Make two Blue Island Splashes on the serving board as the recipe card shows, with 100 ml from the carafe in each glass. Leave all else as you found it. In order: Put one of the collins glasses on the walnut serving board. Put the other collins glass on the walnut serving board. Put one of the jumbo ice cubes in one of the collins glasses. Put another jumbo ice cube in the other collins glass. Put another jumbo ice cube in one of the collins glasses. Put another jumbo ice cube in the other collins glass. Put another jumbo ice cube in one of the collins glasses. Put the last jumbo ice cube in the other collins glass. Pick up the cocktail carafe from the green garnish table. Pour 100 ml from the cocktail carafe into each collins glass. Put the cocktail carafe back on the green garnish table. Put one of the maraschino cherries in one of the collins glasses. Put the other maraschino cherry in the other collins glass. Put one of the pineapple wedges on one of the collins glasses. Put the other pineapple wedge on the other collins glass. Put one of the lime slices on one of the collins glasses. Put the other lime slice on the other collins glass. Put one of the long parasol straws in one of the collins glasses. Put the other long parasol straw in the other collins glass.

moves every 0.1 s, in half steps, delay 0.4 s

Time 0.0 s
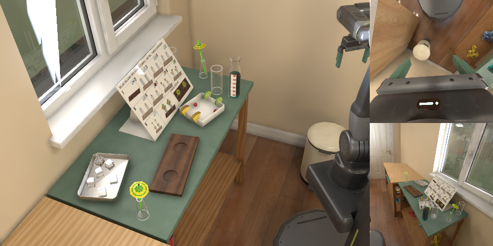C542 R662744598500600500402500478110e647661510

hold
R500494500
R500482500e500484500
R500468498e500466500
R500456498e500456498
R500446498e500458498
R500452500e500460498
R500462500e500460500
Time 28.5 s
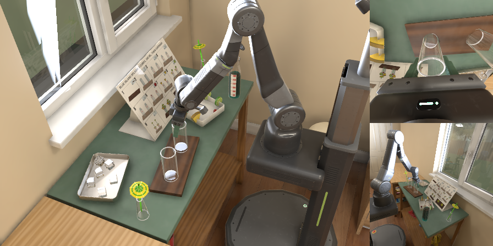C542 R477778543480598505476500403058e540644528

R500482500
R500462500
R502448500
R500444500
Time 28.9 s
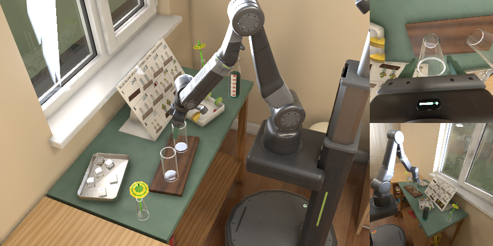C542 R477778543480598505476500403079e540644528

R485454494500498498500
R470472488500496498496
R446486480499494496500
R429494470499494494494
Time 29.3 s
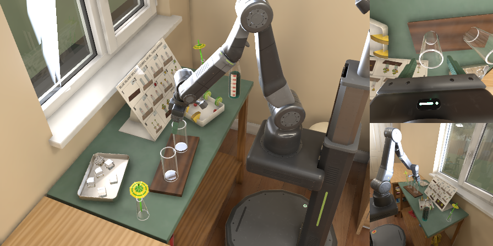C542 R477769543480598505476500403079e546642528

R417508460499492492500
R414520452499492492494
R417530446499492492500
R419534444499492494494
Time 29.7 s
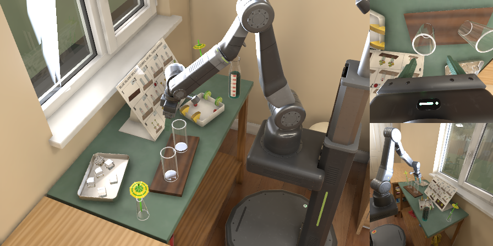C542 R468763540482598504480501402079e546642527

R421536443499492494500
R421536445499492494494
R421536445497492494500
R423538445497492494494
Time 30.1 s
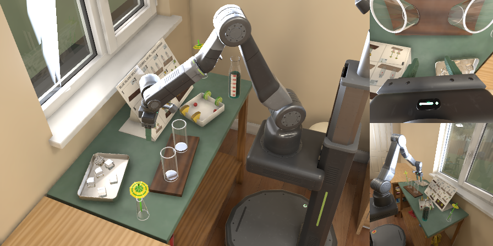C542 R449769529488599503486501401062e529650523

R423538443497492494500
R425538445497492494495
R434538453499494494500
R448534461499494496500
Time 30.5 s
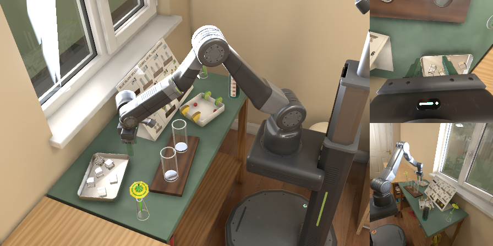C542 R431777516494600502492501400050e512663516

R468530476
R484524490498498500500
R495514497
R500504500500500500500
